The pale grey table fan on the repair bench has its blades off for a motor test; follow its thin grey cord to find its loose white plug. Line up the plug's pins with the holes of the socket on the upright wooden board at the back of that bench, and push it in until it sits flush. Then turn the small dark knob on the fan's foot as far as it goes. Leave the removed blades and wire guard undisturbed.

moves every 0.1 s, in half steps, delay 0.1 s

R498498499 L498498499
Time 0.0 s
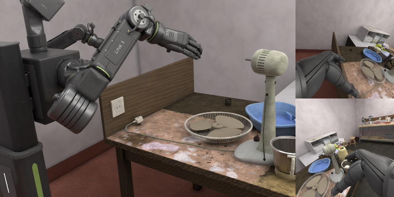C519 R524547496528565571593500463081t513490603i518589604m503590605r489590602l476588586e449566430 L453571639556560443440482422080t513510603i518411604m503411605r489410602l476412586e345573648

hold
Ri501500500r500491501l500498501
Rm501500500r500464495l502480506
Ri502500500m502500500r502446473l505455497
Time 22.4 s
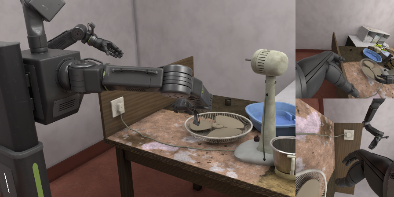C519 R531632583519562576411479540047t513509605i520569606m505569605r492534556l482533550e516570487 L453571639556560443440482422080t513510603i518411604m503411605r489410602l476412586e345573648

R573498471497548508500
R573498471497548508500
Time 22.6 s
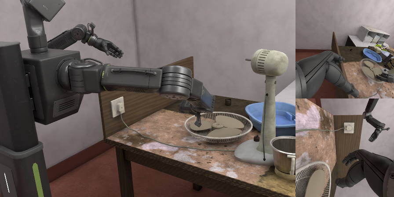C519 R538632580529563572418478552047t513509605i520569606m505569605r492534556l482533550e515570484 L453571639556560443440482422080t513510603i518411604m503411605r489410602l476412586e345573648

R574498469496548507500
R574498469496548507500
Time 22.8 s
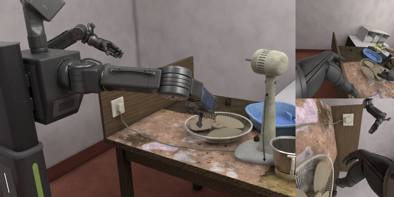C519 R545632578537565567426476563047t513509605i520569606m505569605r492534556l482533550e514569482 L453571639556560443440482422080t513510603i518411604m503411605r489410602l476412586e345573648

R574500469496548507500
R574502469494546506500
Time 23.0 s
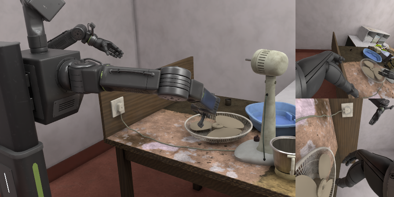C519 R552632575544567560436476573047t513509605i520569606m505569605r492534556l482533550e514569480 L453571639556560443440482422080t513510603i518411604m503411605r489410602l476412586e345573648

R573506468493546507500
R573508468491546506500
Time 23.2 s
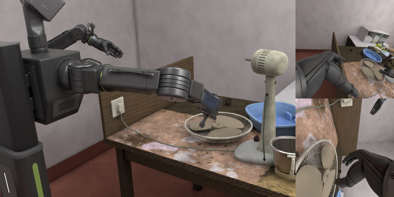C519 R559633572550569553447476582047t513509605i520569606m505569605r492534556l482533550e513569479 L453571639556560443440482422080t513510603i518411604m503411605r489410602l476412586e345573648

R571510467491548506500
R569512466490548505500
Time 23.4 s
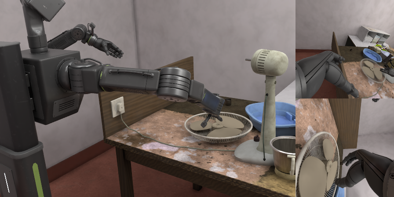C519 R565634569555571544459477588047t513509605i520569606m505569605r492534556l482533550e513569479 L453571639556560443440482422080t513510603i518411604m503411605r489410602l476412586e345573648

R569512466488546507500
R568512465488546507500
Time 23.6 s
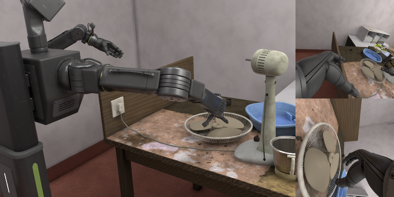C519 R571635566559574534473479594047t513509605i520569606m505569605r492534556l482533550e513569479 L453571639556560443440482422080t513510603i518411604m503411605r489410602l476412586e345573648

R568514465487546509500
R566514464486546507500
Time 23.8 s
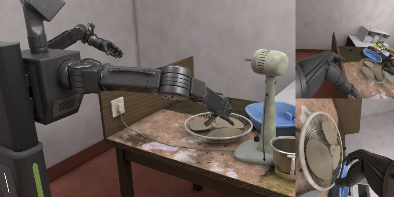C519 R577637563561576523486482597047t513509605i520569606m505569605r492534556l482533550e514569481 L453571639556560444440482422080t513510603i518411604m503411605r489410602l476412586e345573648

R566514464486546507500
R563514462487546506500
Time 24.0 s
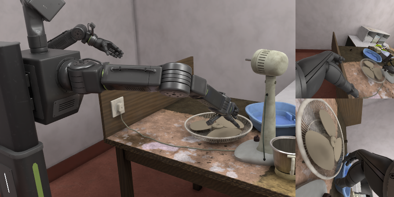C519 R583638559561578512499485599047t513509605i520569606m505569605r492534556l482533550e515567483 L453571639556560444440482422080t513510603i518411604m503411605r489410602l476412586e345573648

R555514466488540504500
R544510471491534504500
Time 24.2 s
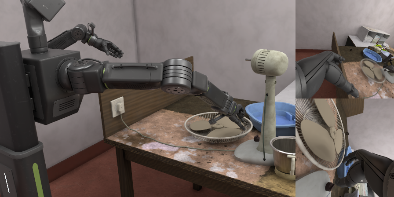C519 R589640556560580501513489599047t513509605i520569606m505569605r492534556l482533550e516566487 L453571639556560444440482422080t513510603i518411604m503411605r489410602l476412586e345573648

R528504482493522503500
hold
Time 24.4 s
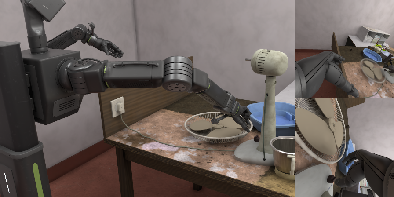C519 R592641553559581494522492597047t513509605i520569606m505569605r492534556l482533550e517565491 L453571639556560444440482422080t513510603i518411604m503411605r489410602l476412586e345573648

hold
R498498499498500499500
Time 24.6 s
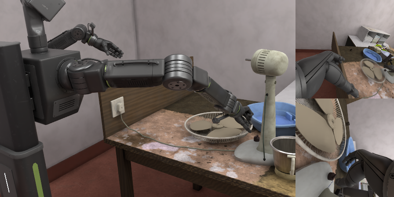C519 R593641553558581491525493597047t513509605i520569606m505569605r492534556l482533550e517564493 L453571639556560443440482422080t513510603i518411604m503411605r489410602l476412586e345573648

R498498499
hold
R501502498t500505500i500495500m501495500
R505510496
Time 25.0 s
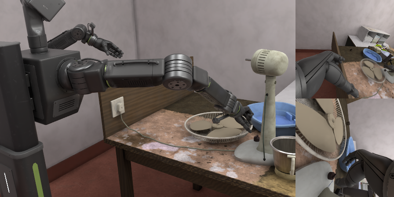C519 R594641552558581491525493597047t513509605i520569606m505569605r492534556l482533550e517564493 L453571639556560443440482422080t513510603i518411604m503411605r489410602l476412586e345573648

R512520493i500495500m500495500
R518532490t500504500i500494500m500495500
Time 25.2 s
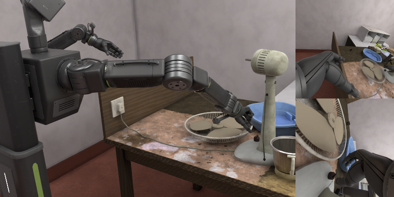C519 R594642552558581491525493597041t513513605i520566606m506566605r492534556l482533550e518564494 L453571639556560443440482422080t513510603i518411604m503411605r489410602l476412586e345573648

R524536489t500504500i500494500m500495500
R524536489t500504500i500494500m500495500
